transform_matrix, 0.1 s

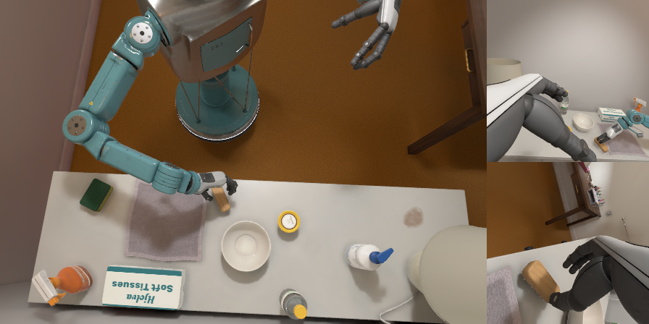R 565 -301 877, 37 -6 -93, 18 98 1, 48, tips 15 15 124, 21 79 126, 4 78 125. L 509 104 1261, -16 -79 -59, -93 32 -18, 96, tips 15 12 123, 21 -106 124, 4 -106 125. Camera 741 -331 1893, -21 14 -97, 57 82 0
right matrix: -0.912 0.179 0.369 0.565 0.168 0.984 -0.061 -0.301 -0.374 0.006 -0.927 0.877; gripper: 0.048; thumb: 0.015 0.015 0.124; index: 0.021 0.079 0.126; middle: 0.004 0.078 0.125
left matrix: -0.336 -0.928 -0.162 0.509 -0.514 0.325 -0.794 0.104 0.790 -0.183 -0.586 1.261; gripper: 0.096; thumb: 0.015 0.012 0.123; index: 0.021 -0.106 0.124; middle: 0.004 -0.106 0.125

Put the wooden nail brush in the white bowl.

right matrix: -0.912 0.179 0.369 0.565 0.169 0.984 -0.061 -0.301 -0.374 0.007 -0.927 0.875; thumb: 0.015 0.016 0.125
left matrix: -0.336 -0.928 -0.162 0.509 -0.514 0.325 -0.794 0.103 0.790 -0.183 -0.586 1.260
